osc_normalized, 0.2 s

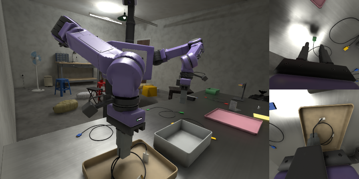R 614 -339 40, 3 0 -100, 98 19 3, 2. L 454 118 77, 0 0 -100, 53 -85 0, 36. Base. Camera 871 -493 277, -80 55 -22, 55 83 6

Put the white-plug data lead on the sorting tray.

[-0.008, -0.001, -0.044, -0.001, -0.004, -0.002, 0.63, 0.000, 0.000, 0.000, 0.000, 0.000, 0.000, 0.24, 0.000, 0.000, 0.000]
